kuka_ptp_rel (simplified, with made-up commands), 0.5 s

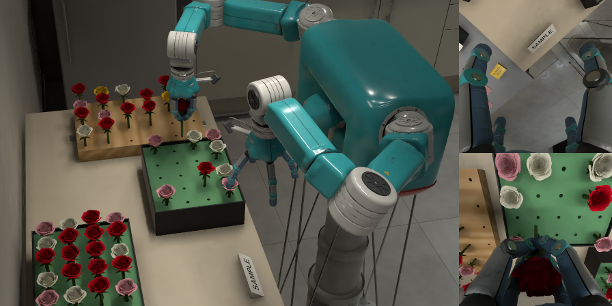R joints 73 56 -59 110 90 -97 26, 429 -212 189, 0 0 -100, 74 67 0, 1, tips 0 -5 123, 6 0 123, 0 10 123, -8 0 123. L joints 86 68 -55 123 -69 101 -13, 349 227 305, 0 0 -100, 0 -100 0, 126, tips 0 73 123, 73 0 123, 0 -73 123, -73 0 123. Torso joints 511. Base. Camera 752 1315 1259, -23 -76 -61, -96 26 3

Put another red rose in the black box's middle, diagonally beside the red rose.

R: PTP_REL {A1 0.23, A2 -10.91, A3 -5.53, A4 -8.39, A5 -5.83, A6 3.98, A7 1.70}
R: GRIP(0.0)
L: PTP_REL {A1 -0.06, A2 0.04, A3 0.00, A4 0.08, A5 -0.04, A6 -0.05, A7 0.01}
